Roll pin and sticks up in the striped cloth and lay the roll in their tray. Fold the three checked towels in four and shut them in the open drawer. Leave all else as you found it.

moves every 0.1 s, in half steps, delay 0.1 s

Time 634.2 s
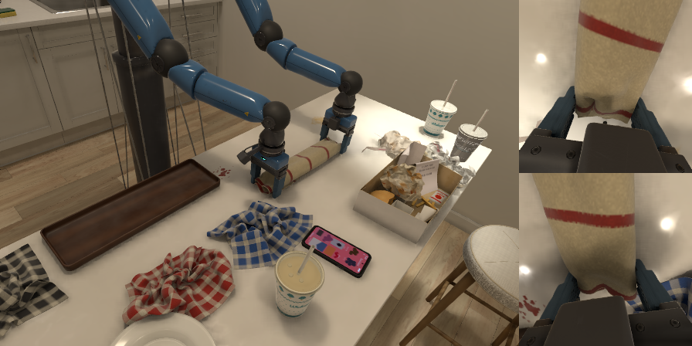C538 R517660432500600500573500432073e447584468 L576660493500600500427500568073e513586540

hold
R502498498
hold
hold
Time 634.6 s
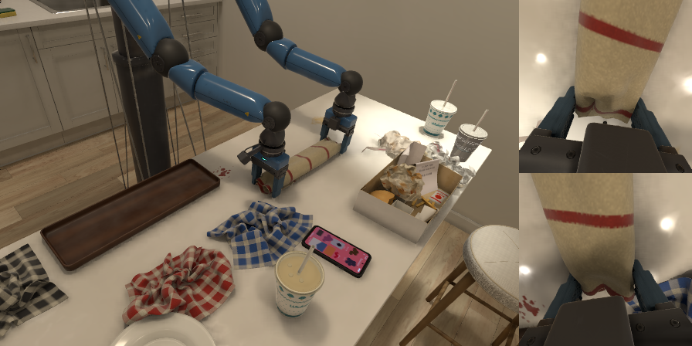C538 R517659432500600500573500432067e447584467 L576659493499600500427500568073e513586540

hold
hold
hold
hold
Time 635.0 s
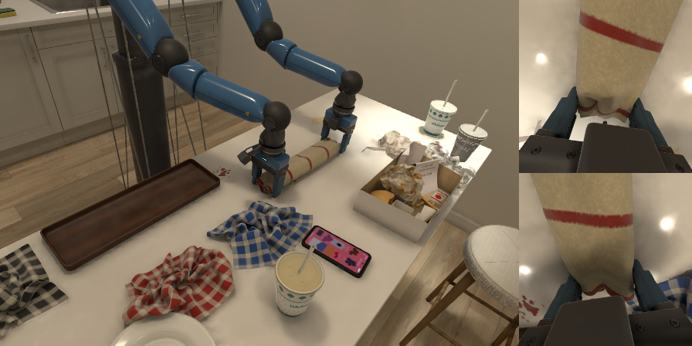C538 R517659432500600500573500432067e447584467 L576659493499600500427500568067e513586540

hold
R500500502500500500494 L500500500500500500494
R500500500
L500498500500500500497
R500498500500500500497
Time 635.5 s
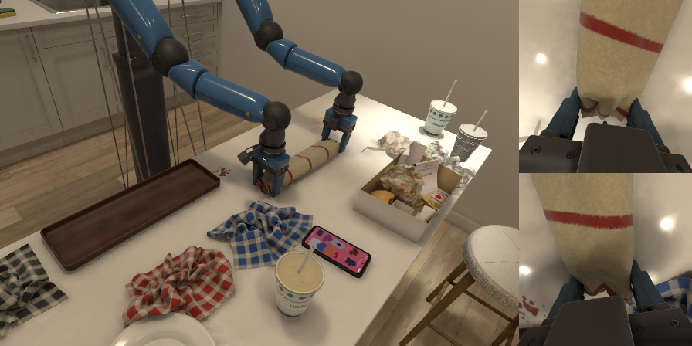C538 R517660432500600500573500432061e447584467 L576660493499600500427500568058e513586540

hold
L500500500
R500500500500500500494 L500500500500500500494
hold
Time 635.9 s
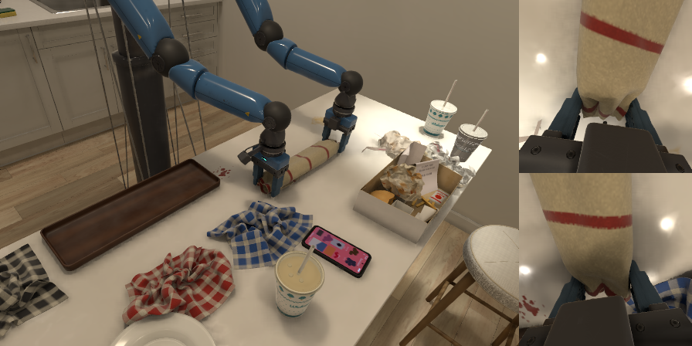C538 R517660432500600500573500432053e447583467 L576660493499600500427500568052e513585540

hold
hold
R500498500500500500494 L500500498500500500494
R502500498
R502500498 L500498500
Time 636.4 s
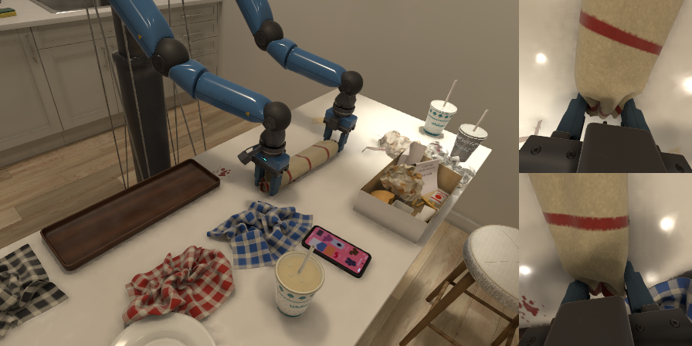C538 R517659432500600500573500432047e448583467 L576660493499600500427500568046e513585539

hold
hold
R498500500500500500494 L500500500500500498494
R500500500
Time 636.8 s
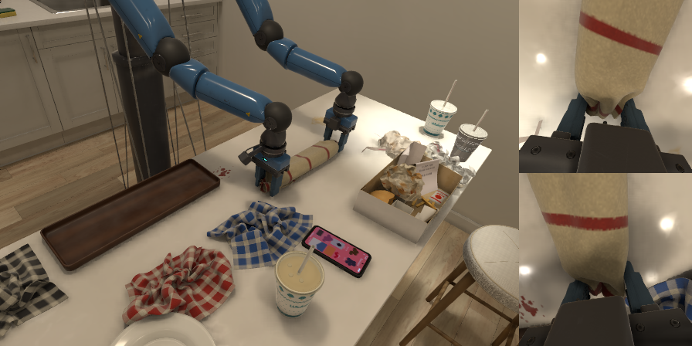C538 R517659432500600500573500432041e448583467 L576659493500600500427500568041e513585540

R500500500500500500497
hold
hold
hold
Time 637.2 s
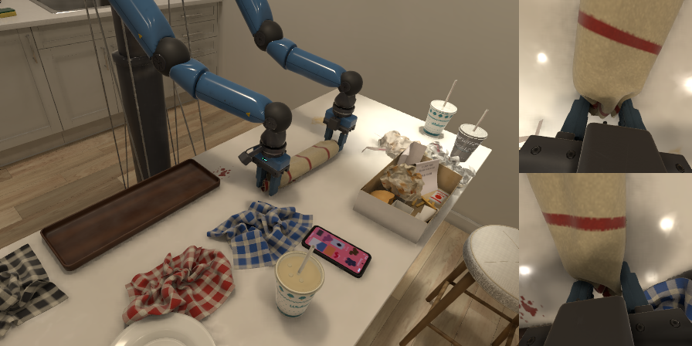C538 R517660432500600500573500432038e448583467 L576660493500600500427500568041e513586540

hold
hold
R500498500500500500505
hold
hold
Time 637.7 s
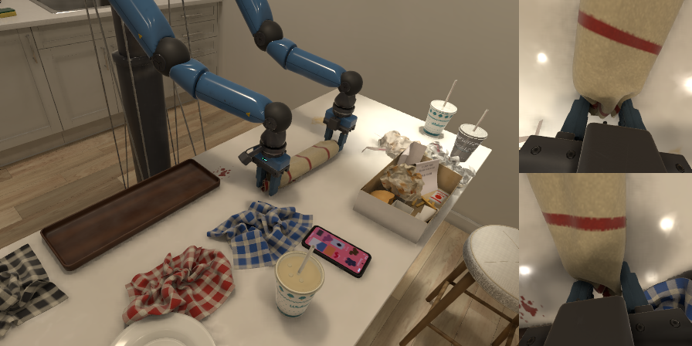C538 R517659432500600500573500432038e448583467 L576660493500600500427500568041e513586540

hold
R500500500500500500496
hold
hold
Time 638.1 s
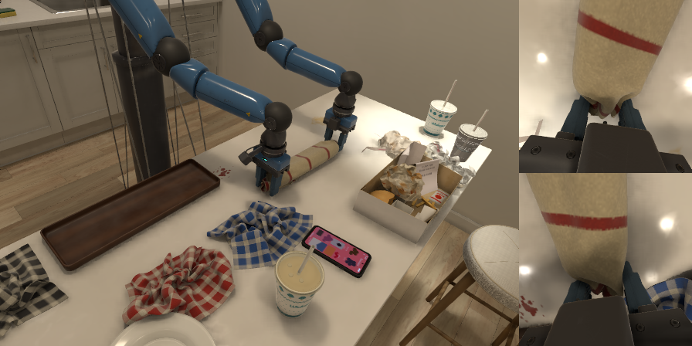C538 R517660432500600500573500432043e448583467 L576660493500600500427500568041e513586540

hold
hold
hold
hold
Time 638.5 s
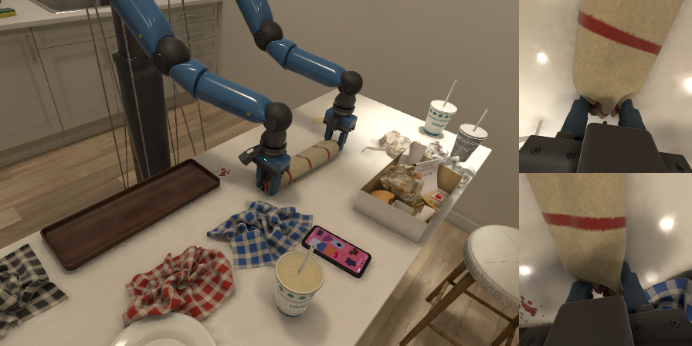C538 R518660432500600500573500432039e448583467 L576660493500600500427500568041e513586540

hold
R498500500500500500504
hold
hold
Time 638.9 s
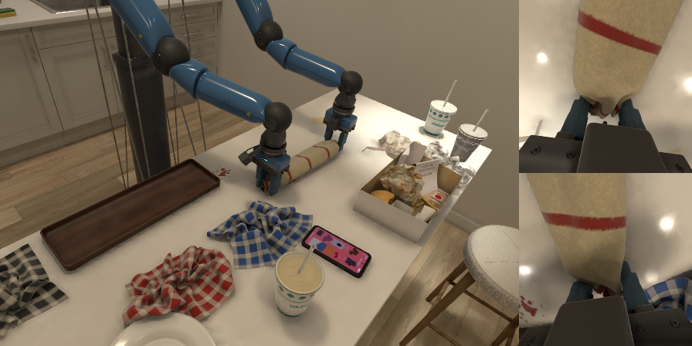C538 R517660432500600500573500432039e448583467 L576660493500600500427500568041e513586540

hold
R500498502500500500504
R500498502500500500496
hold
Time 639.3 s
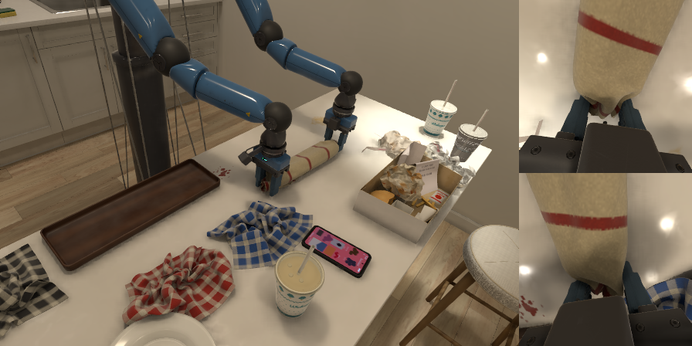C538 R517659432500600500573500432043e448583467 L576660493500600500427500568041e513586540

R500500500
hold
hold
hold
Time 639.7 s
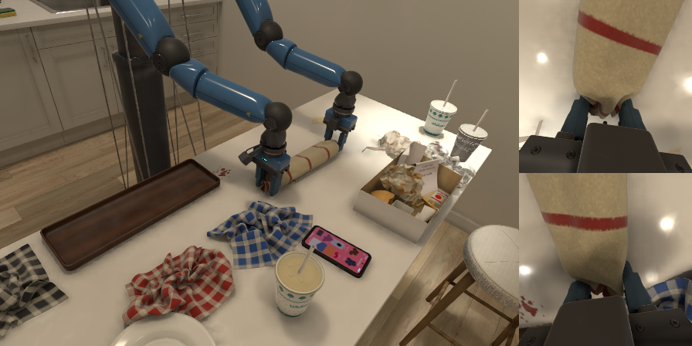C538 R517660432500600500573500432043e448583467 L576660493500600500427500568041e513586540

hold
hold
hold
hold
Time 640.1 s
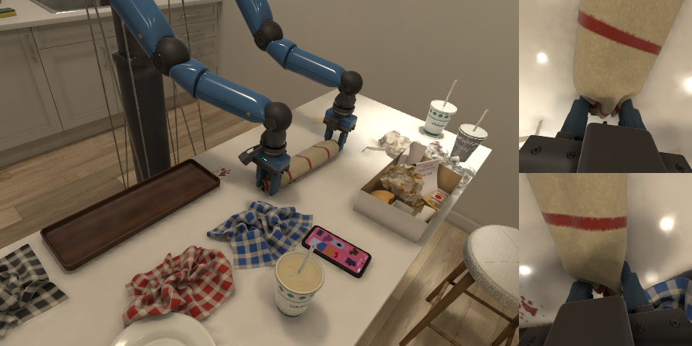C538 R517660432500600500573500432039e448583467 L576660493500600500427500568041e513586540

hold
hold
hold
R500500500500500500504
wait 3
R498498500500500500495
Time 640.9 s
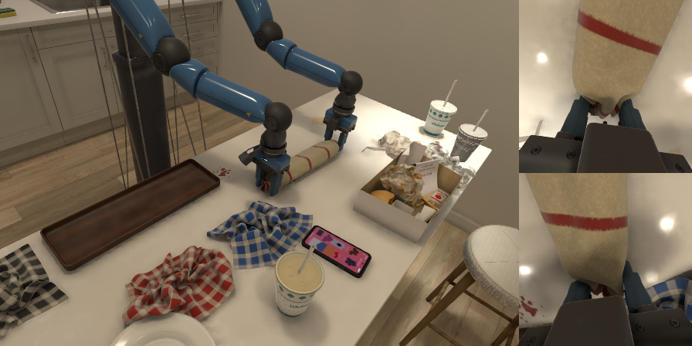C538 R517660432500600500573500432043e448583467 L576660493500600500427500568041e513586540

hold
hold
hold
hold
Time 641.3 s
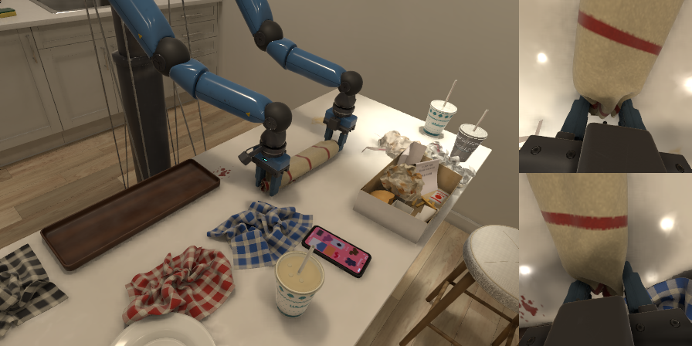C538 R517659432500600500573500432039e448583467 L576660493500600500427500568041e513586540

hold
hold
hold
R500500500500500500494 L500498500500500500494
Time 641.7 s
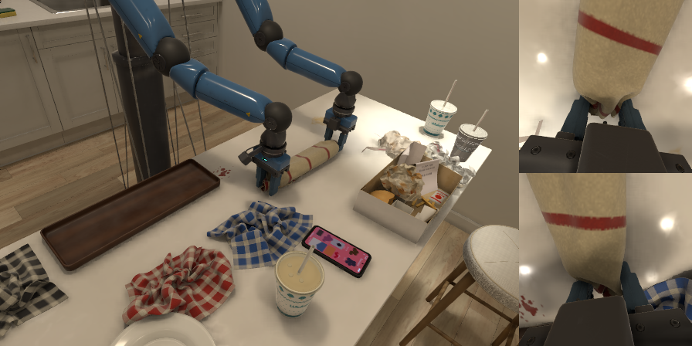C538 R517659432500600500573500432039e448583467 L576660493500600500427500568041e513586540

hold
hold
L500500500
R502500500 L500500500500500500496
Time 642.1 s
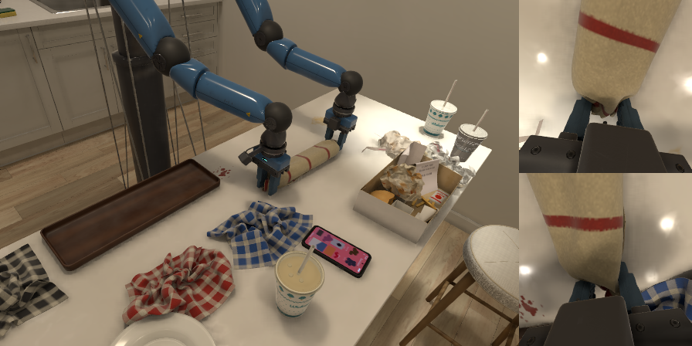C538 R517660432500600500573500432033e448583467 L576660493500600500427500568035e513585540

hold
R500498500
R500498500500500498494 L500500500500500500494
hold
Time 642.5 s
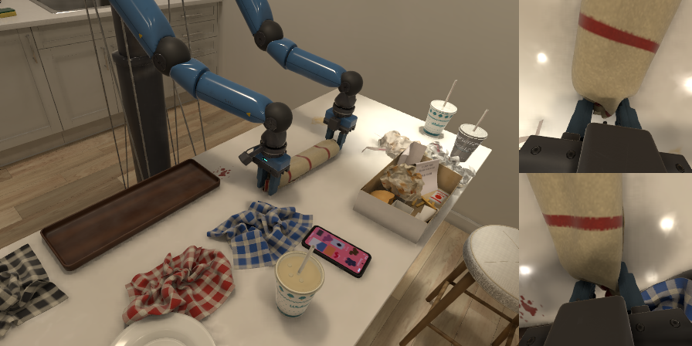C538 R518659432500600500573500432027e448583467 L576660493500600500427500568027e513585539

R500500500 L502498498
hold
L500500500
R500500500500500500494 L500500500500500500494
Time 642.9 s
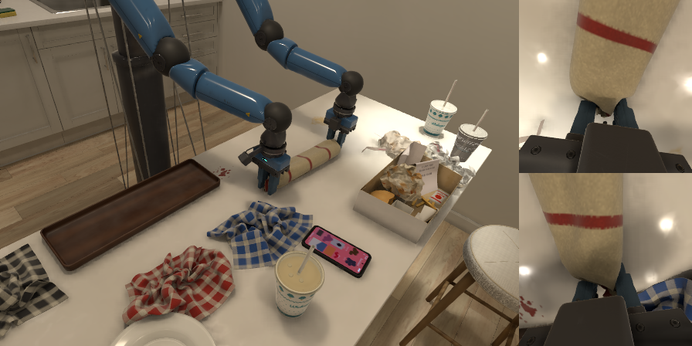C538 R518659431500600500573500432027e448583467 L577660493500600500427500568027e513585539

hold
R502500500500500500497 L500498500500500500497
hold
hold
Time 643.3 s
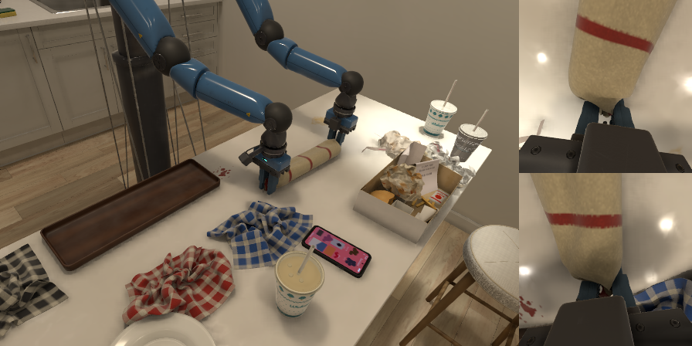C538 R518660431500600500573500432020e448582466 L577659493500600500427500568020e513585539

hold
R500498500500500500494 L500500500498500500494
hold
R500500500500500500497 L500500498500500500497
hold
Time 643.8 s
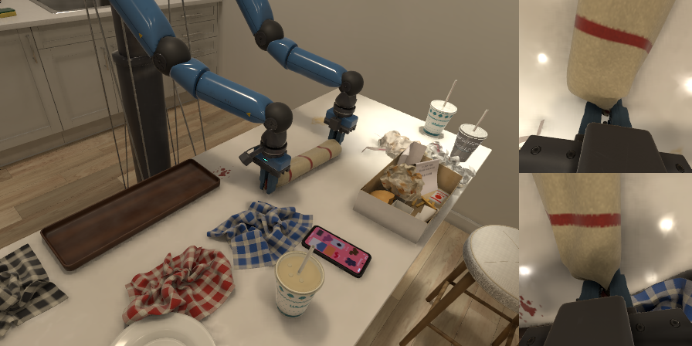C538 R518659431500600500573500432014e448582466 L577659493500600499427501568013e513585539

R502500498500500500495 L500500500500500500496
hold
R502500498498500500497 L498500500500500500497
R500500500
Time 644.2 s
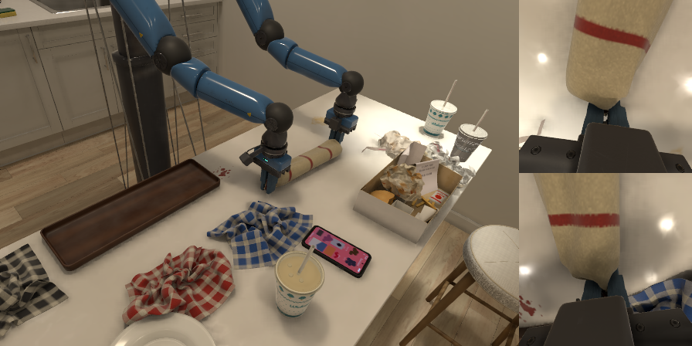C538 R518659431500600500573500432010e449582466 L577659493500600499427500568008e513585539

R500500500500502500497
L500500498
R502500500 L500500498500500500497
hold
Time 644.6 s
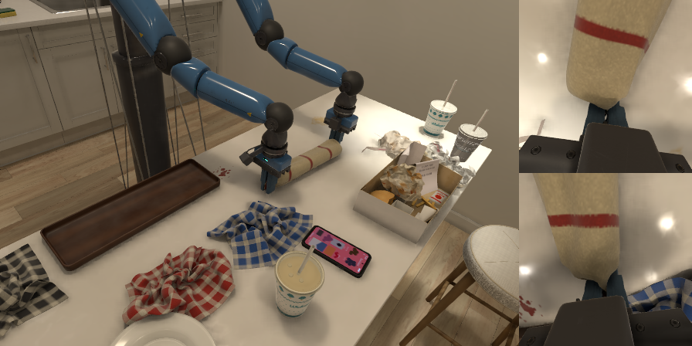C538 R518659431500600500573500432009e449582466 L577659493500600500427500568008e514585539

hold
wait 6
R500498500 L500500500
R500496500 L500496500
R500494500 L500492500
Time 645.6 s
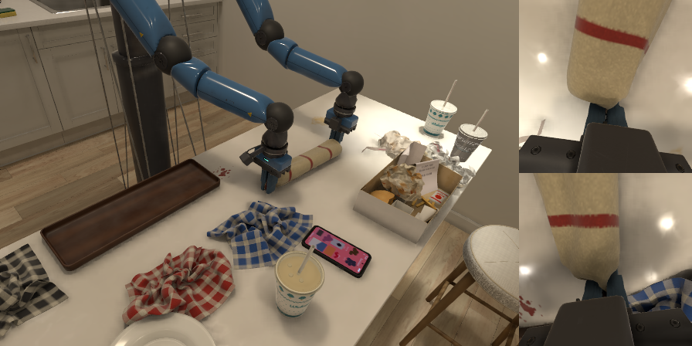C538 R518659431500600500573500432009e449582466 L577659493500600500427500568007e513585539

R500490500 L498490500
R500488502 L498488502
R498488502 L498488502
R498488502 L498488500
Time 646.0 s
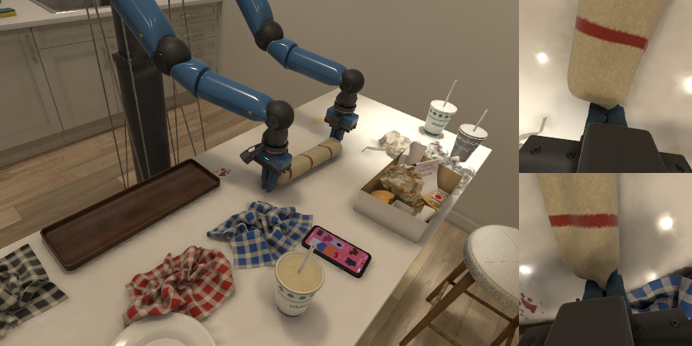C538 R518657431500600500573500432009e448582466 L577657493500600500427500568007e513586540

R498488502 L498488500
R498488502 L498488500
R498488502500500498497 L498488502
R500488502500500498504 L498488502
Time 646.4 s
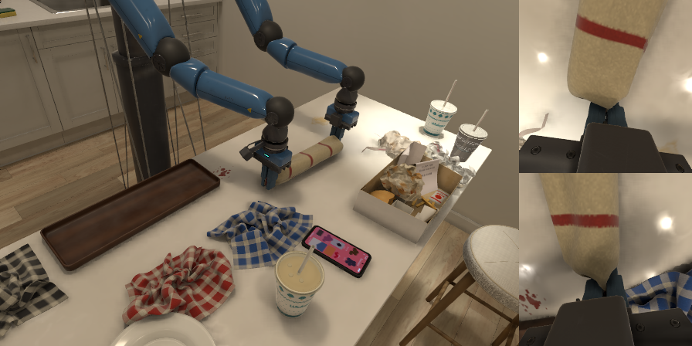C538 R518655431500600500573500432009e447583467 L577655493500600500427500568007e512586540

R498488502 L498488502
R498486500 L498488500
R498488500 L498488500
R498488502 L498488502
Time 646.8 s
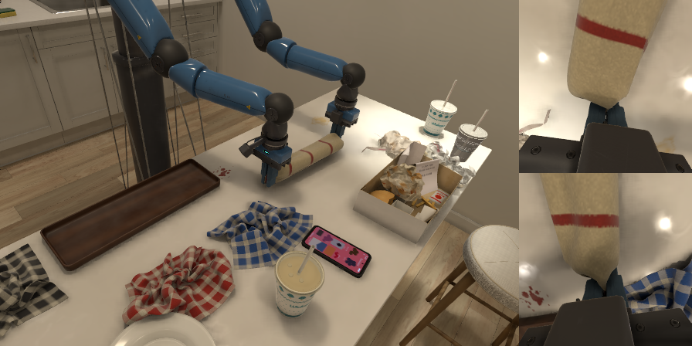C538 R518653431500600500573499432009e447584467 L576653493500600500427500568007e512586540

R498490502 L498488502
R500490502 L500490500
L500492500
R500496500
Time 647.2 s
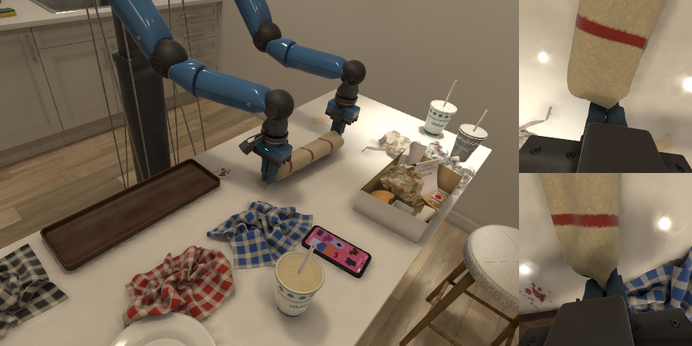C538 R518651432500600500573500432009e446584468 L576651493500600500427500568007e512587540

hold
hold
R498498502
hold
hold
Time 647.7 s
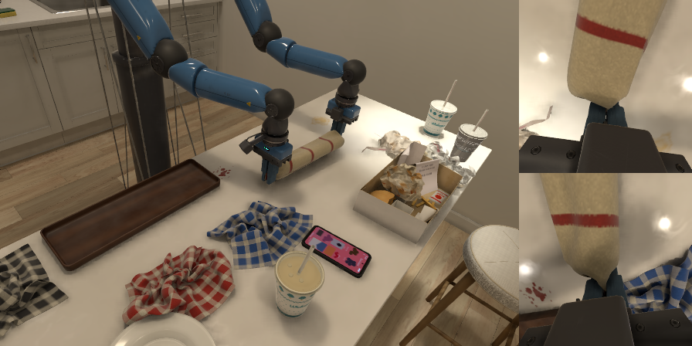C538 R518651432500600500573500432009e446584468 L576651493500600500427500568007e512587540

hold
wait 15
R488488507 L488488509
R477480515 L475478515
R463470522 L461470522
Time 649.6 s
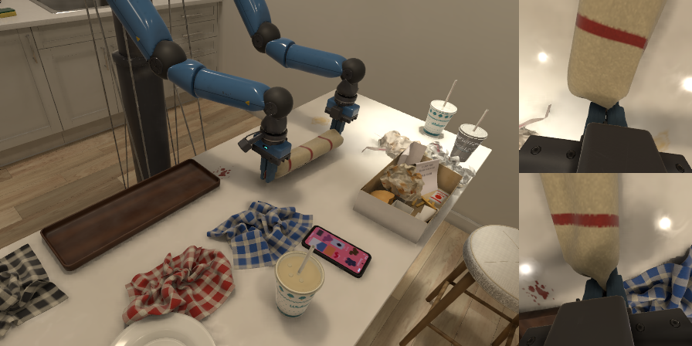C538 R515649433500600500573500432009e443587469 L574649495500600500427500568007e509589542

R451464527 L451464525
R447468525 L447468523
R449476519 L449476517
R450484509 L450486509500500502500
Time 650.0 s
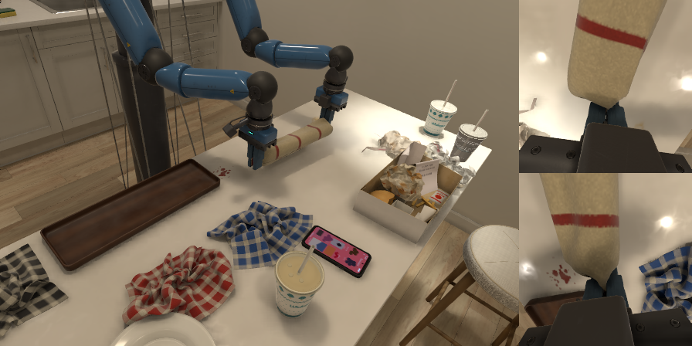C538 R504642438501600499573499432009e433594474 L563642499501600499427501568007e500595548

R452492503 L452492503
R448496497 L448496497
R442496493 L442496493
R437496489 L437496489
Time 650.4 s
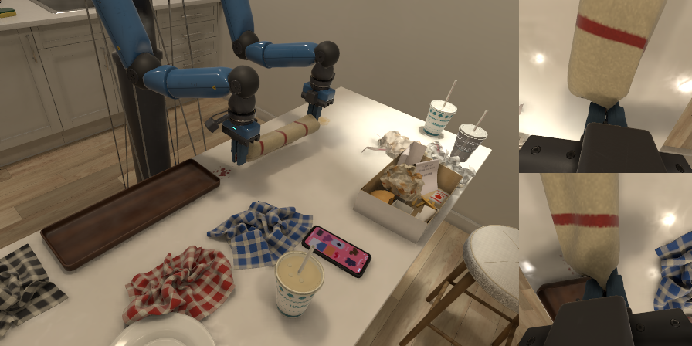C538 R493641437501600500573499432009e424599477 L552641499500600500426500568007e493599551

R435496484 L435496484
R435498478 L433496478
R435498476 L434496474
R438498471 L438498469
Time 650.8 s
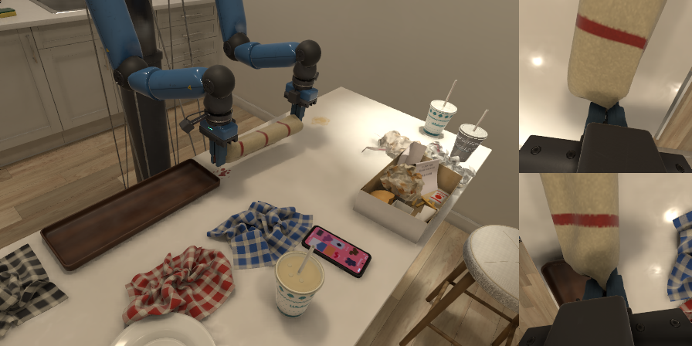C538 R478641433501600500573499432009e415602478 L537641494500600500426500568007e486601552

R440498467 L438498467
R442498465 L442498465
R448498465 L446498465
R452498463 L450498463
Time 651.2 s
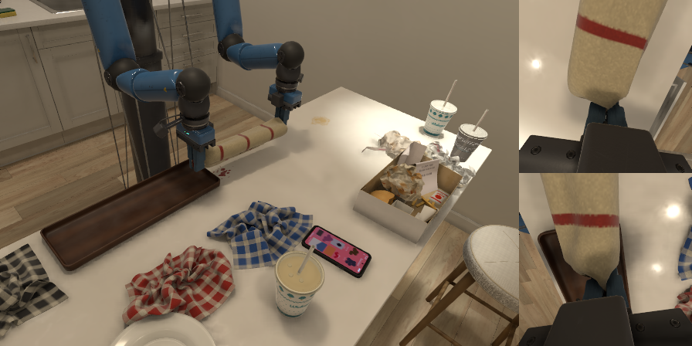C538 R466641425501600500573500432009e410603479 L525641487500600500426500568007e482602551

R454498458 L454496460
R456498456 L456496456
R456498456 L455498454
R455498454 L454498456
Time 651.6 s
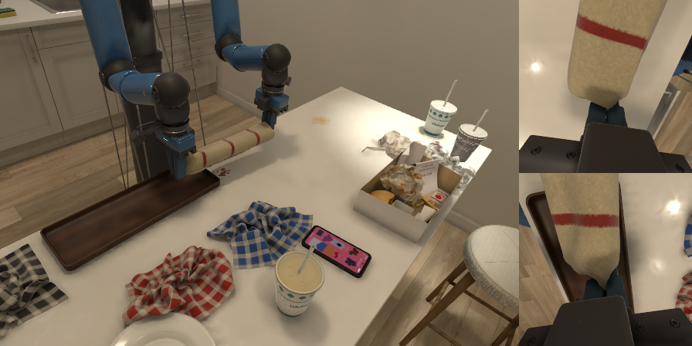C538 R456641416501600500573500432009e408603477 L515640477500600500426500568007e480601547

R453500454 L451498455
R453498454 L453498452
R453498454 L453498454
R453498452 L451496455
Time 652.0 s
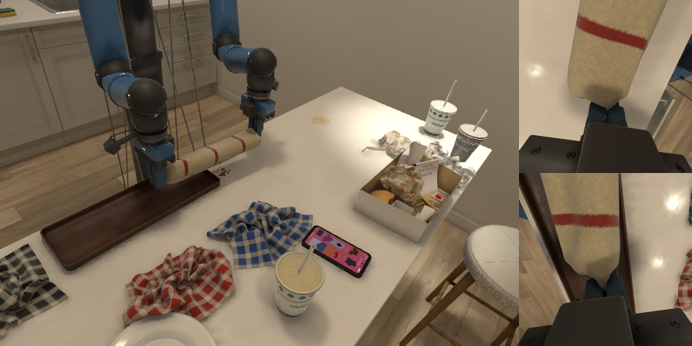C538 R446641406501600500573500432009e406602473 L504640467500600500426500568007e478599541

R453498452 L451498455
R453498452 L453498452
R453498454 L455498454
R455498454 L455496454
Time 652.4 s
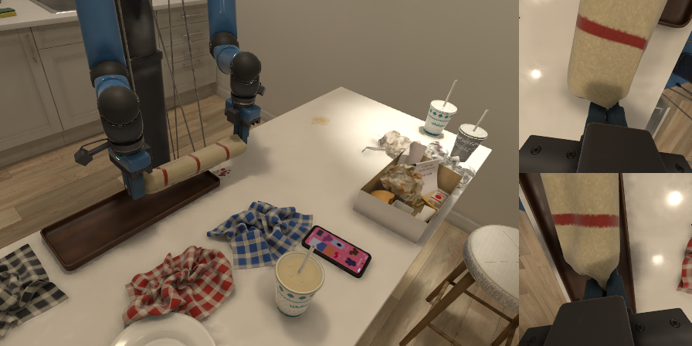C538 R435641395501600500573500432009e405601467 L494640457500600500426500568007e476596533

R458498456 L456496456
R460498458 L458498458
R462498460 L462498460
R464498462 L464496462
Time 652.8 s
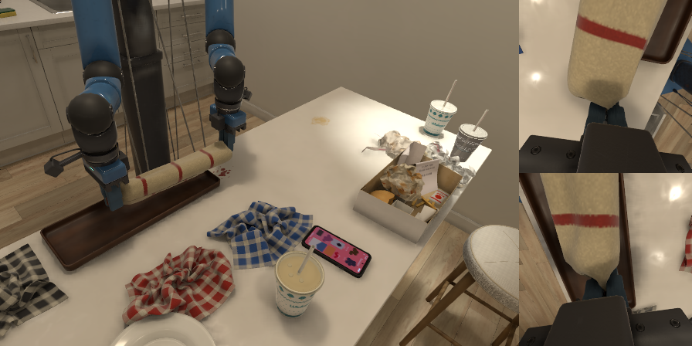C538 R427641387501600500573500432009e404599462 L486640448500600500426500568007e474593527

R464498464 L464496464
R466498464 L466498466
R468500468 L468500466
R472502469 L470504470
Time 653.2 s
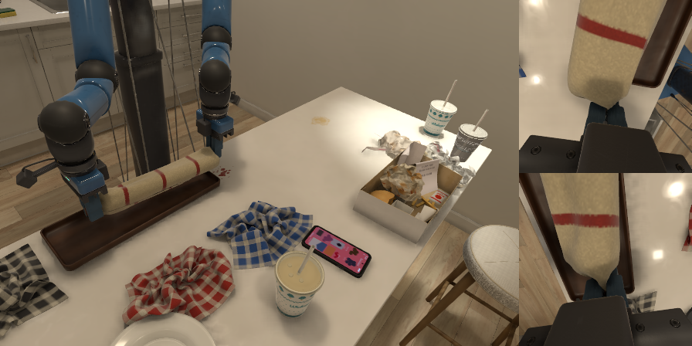C538 R419641378501600500573500432009e402596455 L478641439500600500426500568007e471587519

R472504471 L470506472
R474506471 L472506471
R475508475 L475506473
R481506479 L481504479
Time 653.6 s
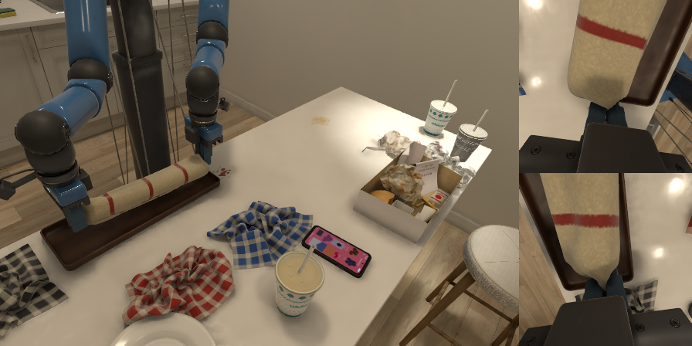C538 R413643372501600500573500432009e401595451 L472642433500600500426500568007e469584514

R485504487 L487502487
L492500494
hold
R500496502
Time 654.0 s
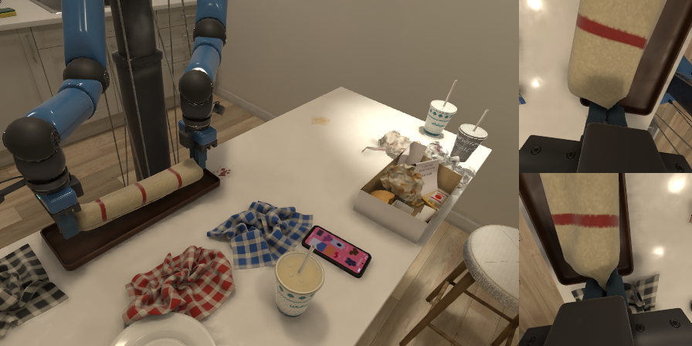C538 R411644369500600500573500432009e400593448 L470643430500600500426500568007e468581511

hold
hold
R502500500 L500502500
R502504500 L500506500
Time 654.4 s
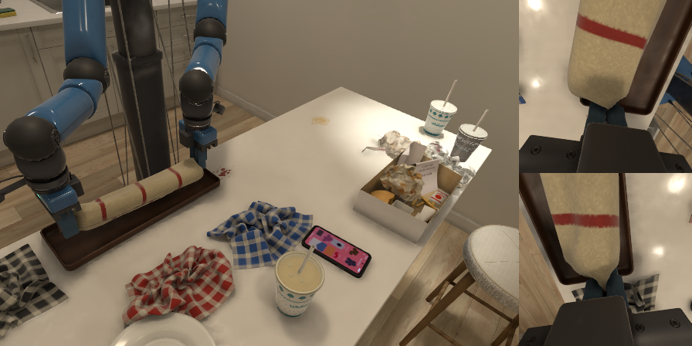C538 R411644369500600500573500432009e400593448 L470643431500600500426500568007e468581511

R502508500 L500510500
R502508502 L500512502
R502510502 L500512504
R500510502 L498512502
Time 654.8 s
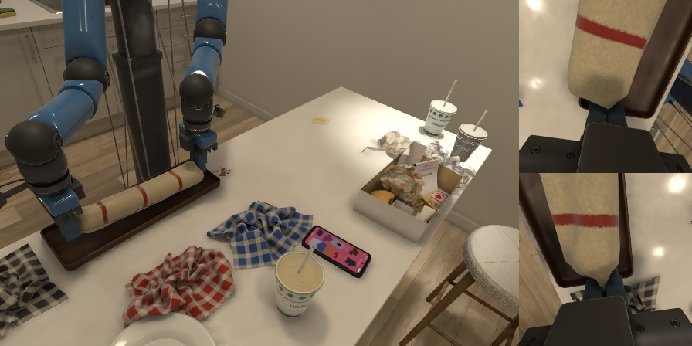C538 R411646369500600500573500432009e400593448 L470646431500600500426500568007e468581511

R500510500 L498512502
R500510500 L498512502
R500510500 L498512502
R500510502 L498512502
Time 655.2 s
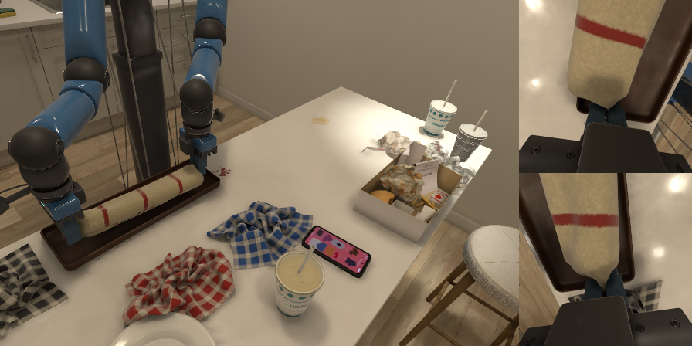C538 R411649369500600500573500432009e400593448 L469649431500600500426500568007e468581511

R498510504 L498512504
R496512504 L496512504
R496512506 L494510506
R494510506 L494510506
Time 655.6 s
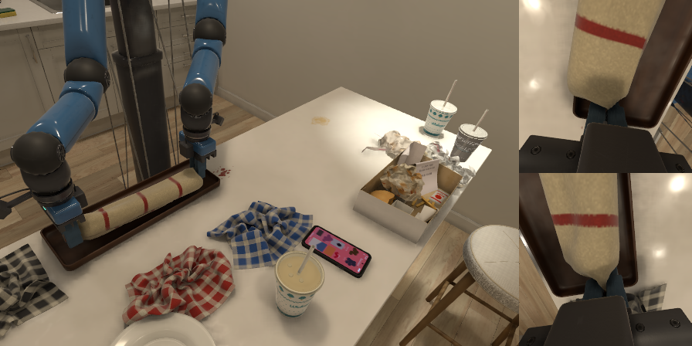C538 R411652370500600500573500432009e400594449 L469652432500600500426500568007e468581511

R492510506 L494510506
R492510508 L492510506
R494510508 L494510506
R494508506 L494508506
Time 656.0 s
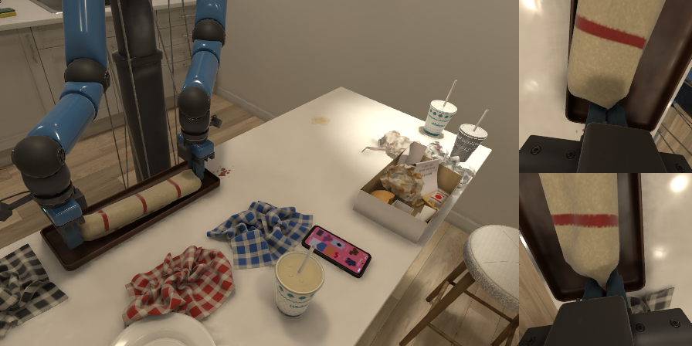C538 R409655371500600500573500432009e399595451 L467655433500600500426500568007e467582512

R494506504 L494506504
R496506504 L494506504
R496506506 L496506504
R494506506 L496506506
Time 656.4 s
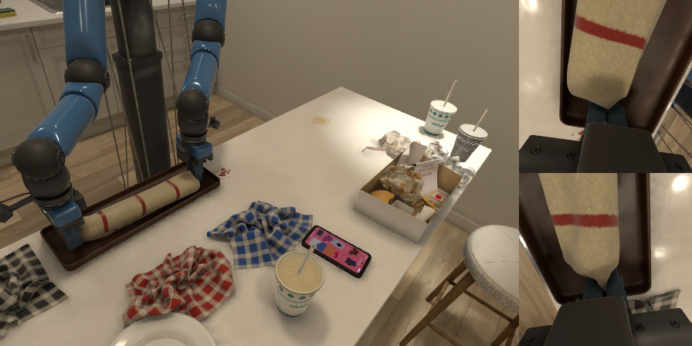C538 R408657372500600500573500432009e399595451 L466657434500600500426500568007e467582512

R496504504 L496504504
R498502504 L496502502
hold
hold
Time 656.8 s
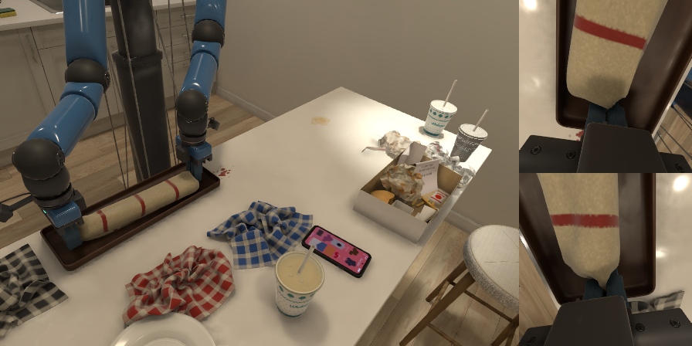C538 R408657373501600500573499432009e399595452 L466657434500600499426500568007e466583513

hold
R500504500500500502514 L498504502500500500513
R500506502500500502526 L498506502500500500528
R500504502
L500504500
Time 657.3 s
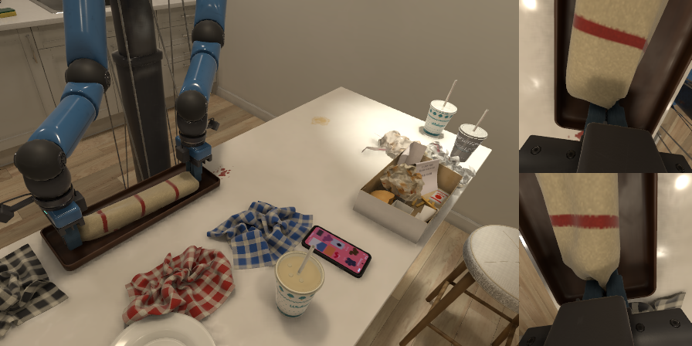C538 R408658373500600500573500432009e399595452 L466658435500600499426500568007e466583513

hold
R500500498
hold
R500500500500500500520 L500498500500500500520
